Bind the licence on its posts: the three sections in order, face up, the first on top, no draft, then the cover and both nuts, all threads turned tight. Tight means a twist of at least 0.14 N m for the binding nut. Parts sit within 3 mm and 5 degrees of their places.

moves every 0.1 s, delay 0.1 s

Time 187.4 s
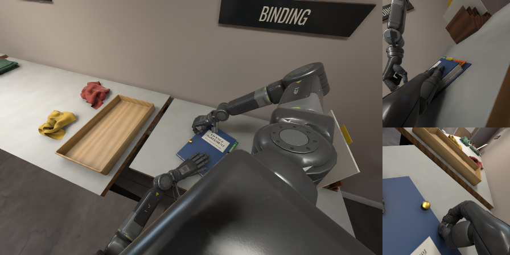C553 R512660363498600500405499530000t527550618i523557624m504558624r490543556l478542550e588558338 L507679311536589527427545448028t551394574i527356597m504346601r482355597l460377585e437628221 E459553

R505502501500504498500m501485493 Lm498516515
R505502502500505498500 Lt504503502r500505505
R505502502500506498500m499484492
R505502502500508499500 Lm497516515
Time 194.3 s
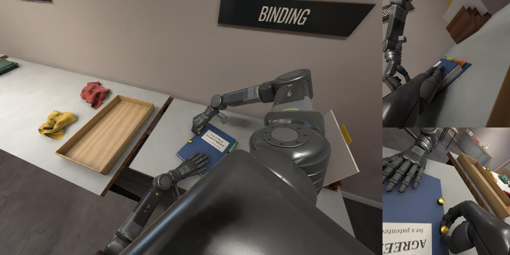C553 R512660363500600500405500469012t510534623i524560625m508563626r490540559l479540554e583564340 L507679311536589527428545448028t549395574i527357597m504347602r482355597l460378585e436628221 E459553

R499500502500507500500 Lt502501502r500506505
R499500501500499500500 Lt503502502i498514514
R499500500500497500500t513528487i497486494m501483492r499501499l500501499 Lt501501502
Lr501506507
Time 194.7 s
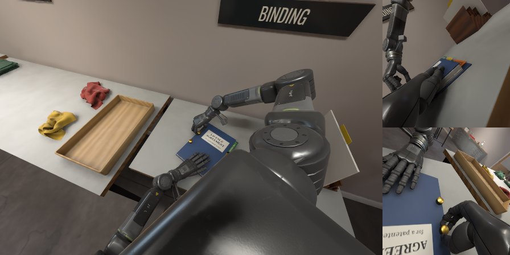C553 R513660363499600500404499470011t511535623i525561625m504561625r490541557l478541552e583564340 L507679311536589527428545448028t550395574i527356597m504347602r482356597l460378585e436628221 E459553

Li498515514r501506506
R499499499i495485494r500502499l500500499 Lt501501501i498516515m497516514r500506507
Rt509524490i496487495m499486493r500501499 Lr500506506
Rt504511497i498494498m500494497 Lr500506507
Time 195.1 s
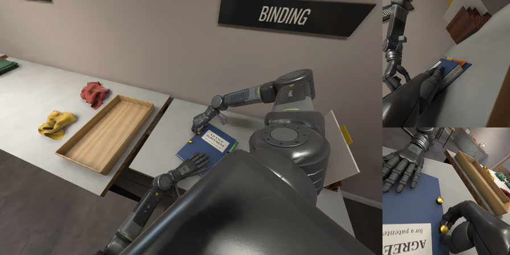C553 R513660363499600500404499471012t513534623i524562625m505561625r490542556l478542551e584564340 L507678310536589527428546448028t550395574i527357597m504347602r482356598l460378585e436628220 E459553

Rt500499500i501499500m500501500r500499501l500500501 Lr500505506
Ri501500500r500499501
Rt501499500i501501500m500502500 Li499516514m497515514
Rt501499500i500502500m500502500
Rt501496500i500504500m500504500 Lr500505505
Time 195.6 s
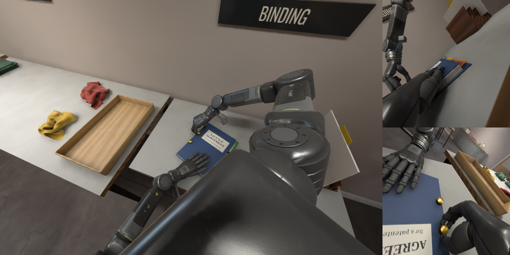C553 R513660363499600500404499471017t512532624i526563625m506565626r490541557l478542552e584564340 L507678310536589527428546448028t549394574i527357597m504347602r482355598l460378585e436628220 E459553

Rt502492500i499506500m500506499r500499504l500500502 Li499514512
Rt502494500i499504500l501498505
Ri498502500m500502500r500499507l501499503
Rl501497504 Li499514513
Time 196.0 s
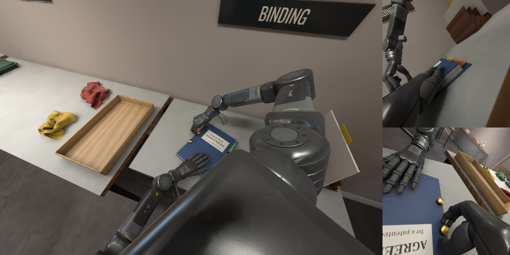C553 R513660363499600500404499471029t514525624i525568625m506570625r490540560l478540555e584564340 L507679311536589527428545448028t549394574i527357597m504347602r482355597l460378585e436628221 E459553

Rr500500504l501499503
Rt501500501l501499503
Rr500500502 Ll500501501
Rr500500501l500500501
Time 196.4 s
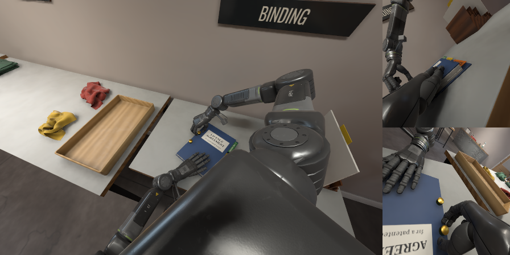C553 R513660363499600500404499471029t515525625i524568625m506570626r490540566l479539559e584564340 L507679311536589527428545448028t549394574i527357597m504347602r482355597l460378585e436628221 E459553

Rl500500501
Lr501505505
Ll500500501
R499500501500494500500
R498500501500478499500 Lr500505506
R498500502500463499500 Ll500499500
R497500502500456499500
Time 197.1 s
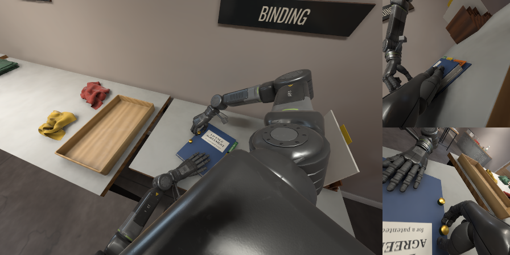C553 R512660363500600500411500454029t515525625i524568625m506570626r490540566l479539559e579566342 L506679311536589527428545448028t549394574i527357597m504346602r482355597l460377586e436628221 E459553

R498500502500462500500e471508514
R498500501499477500500 Lr500505505l500502502
Li499514514l500500499
R500500500500499499500
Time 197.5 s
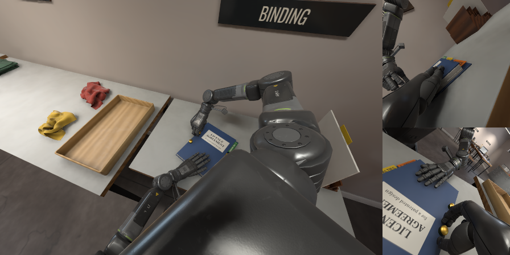C553 R512660363500600500438500421029t516525625i524568625m506569626r490540566l479539559e572568345 L507679310536589527428545448028t550394574i527357597m504347602r482355597l460378586e437628220 E459553

Lt501501502r500505505l500499498
Ll500499498
R498500501t500502500i500499500m501498500 Li498515514l500499497
R498500502t500506500i500496500m501495500
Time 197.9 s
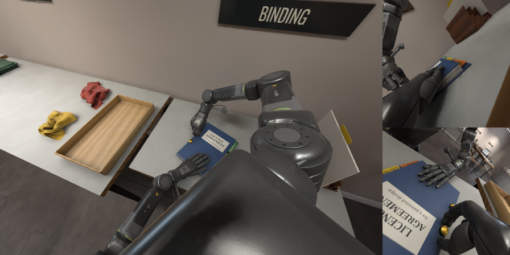C553 R513660363500600500438500421028t515526625i524568625m506569626r490540566l479539559e572568346 L507679311536589528428545448028t550394574i527356597m504347602r482355597l460378586e437628220 E459553

Ri500496500m500495500 Ll500499497
Rt500505500i500495500m500494500 Lt501502501i499515513l500499497
Rt500505500i500495500m500494500 Ll500499496
R499500501500504500500t500505500i499500500m500497500
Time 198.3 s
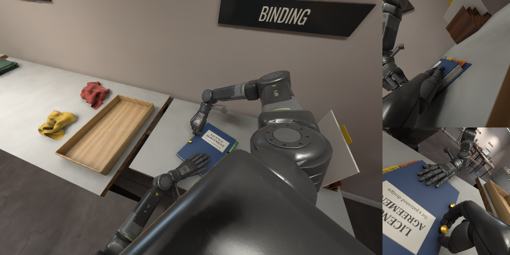C553 R512660364500600500438500421017t516531625i524564626m506563626r490540566l479539559e572568346 L507679311536589527428545448028t549395574i527357597m504347602r482355597l460377585e437628221 E459553

R499500501500509500500t500504499i500498500m500497499 Lt502501502l499499496
R500501501500514500500t501516494i499492497m499492496r500500498l500501498 Lt504502502i499514513l500500501
R499501501500518500500t503527488i498485495m499485493r500500497l501500497 Lt502501502l500499500
R500500501500521500500t504532485i497483494m499483492 Ll500500502
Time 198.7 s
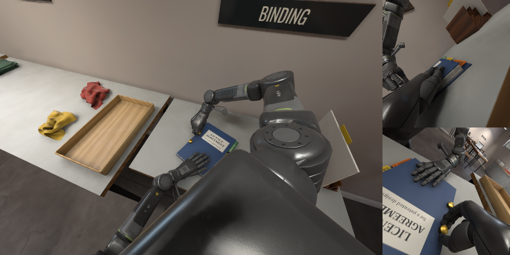C553 R512660364500600500426500433013t514534624i524563625m506562625r490540565l479539558e575567344 L507679311536589527428545448028t550395574i527357597m504347602r482355597l460376584e437628221 E459553

R499500500500521500500r500500497l501501497 Lm497515514l500501502
R499500500500521500500t507531486i497483494m499483492r500500497l501500498 Ll500501502
R499500501500521500500l500500498
R499499501500522500500t510531486r500500497l500500498 Lt501501501
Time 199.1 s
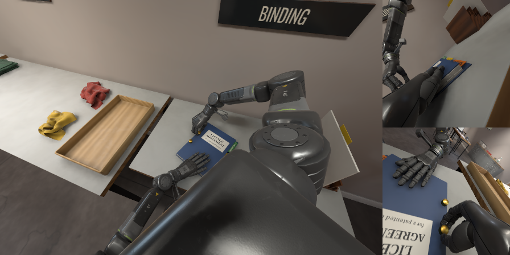C553 R512660364500600500410500456011t510535624i525561625m505562625r490540561l479539555e581565341 L507679311536589527428545448028t550394574i527357597m504347602r482355597l460377585e436628221 E459553

R499499501500521500500 Li499514513
R499499501500517500500t512531486r500501497l500501498
R499499502500512500500 Lm497516514
R499499502500509500500t515530486r500501498l500501498 Ll500500499
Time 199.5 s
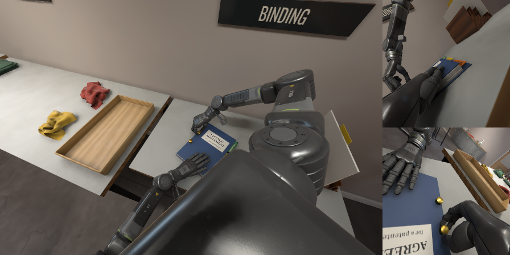C553 R512660364500600500402500478010t509536623i525561625m505561625r490541558l479540553e584564339 L507679311536589527428545448028t550394574i527357597m504346602r482355597l460377585e436628221 E459553

R499500501500507499500
R499500499500507499500i495482492m501486493r500501499l500501499 Ll500501500
R499500499500507500500 Ll500500501
R500500499500508500500t515530485i495481492r499501499
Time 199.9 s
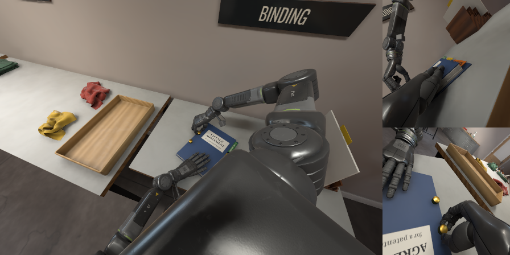C553 R512660364500600500401500487010t511536623i524563625m507559625r490541557l478541551e586563338 L507679310536589527428545448028t550394574i527357597m504347602r482355597l460377585e436628220 E459553

R500500498499509500500
R500500497499507499500 Ll500500499
Rt514530485m498489494r500501499 Lr500505506l500501500
Ri498477491m499500500 Ll501502502
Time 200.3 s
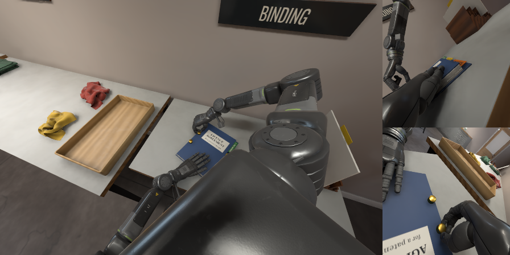C553 R513660364500600500400500497004t513537623i522565626m506548619r490542556l478542551e587562337 L507679310536589527428545448028t550394574i527357597m504347602r482355597l460378586e436628220 E459553

R499500495m500505503 Lm497515514l500499499
Ll500499498
R499499500500500500500 Lr500504505
Rt513528486i496475490m500501501 Ll500499498
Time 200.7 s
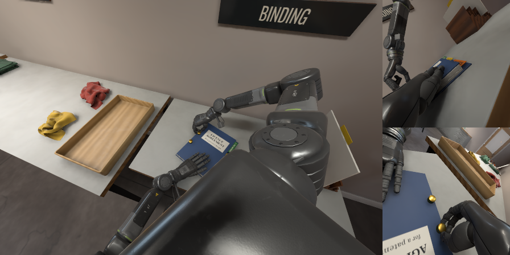C553 R513660365500600501400500497006t514538623i525565626m506553622r490543556l478542551e587562337 L507679310536589528428546448028t550394574i527357597m504347602r482355598l460378586e436628220 E459553

Lr500503504l500499498
Rt512526487i496476490m500494496 Lt501501502r500504505l499499497
Lr500505505l499499497
R499500500500500500500 Lr500504504l499499497
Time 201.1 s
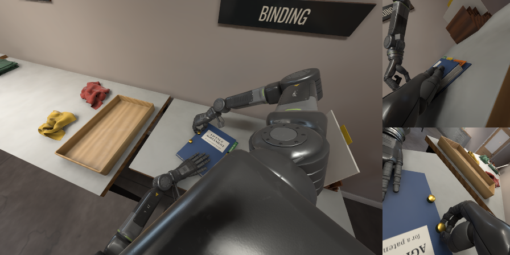C553 R513660365500600501400500498004t515538623i526565626m506548619r490543556l478542551e587562338 L507679310536589528428545448028t551394574i527357597m504347602r482355598l460378586e436628220 E459553

Lt500501502l500499496
Lt501502502r500503503l500498495
Lr500504504
R499500497t507516494i496485495m499500500 Ll500500501
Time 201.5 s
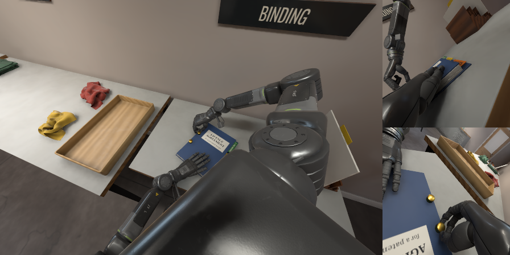C553 R513660366499600501400499498003t516538623i526565626m506547618r490543556l478542551e587562338 L507679310536589527428545448028t550394574i527356597m504346602r482355597l460376582e436628220 E459553

R499500494499499499500t501503499i499497499m500500501 Lt502502502r500505505l500499501
R499500492498498499500t500499500i500501500m500501500 Ll500500502
Rt501499500i501501500m501502500 Ll500502502
Rt502499500i500502500m501503500 Lt501501502l500502502
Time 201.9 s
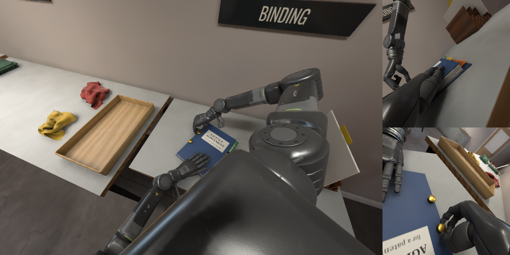C553 R513660364500600501400500497007t513535623i526567626m506547618r490543556l478542551e587562337 L507679310536589527428545448028t550395574i527357597m504347602r482355597l460376584e436628220 E459553

Rt502499500i500502500m501504501
Rt502492500i499506499m501514504r500499502l500499501 Lt500501502
Rt501489500i499505499m501521506r500499504l501497503 Lt499501502
Rt500491501i498503500m501526508r500497505l501498505 Lt500501502
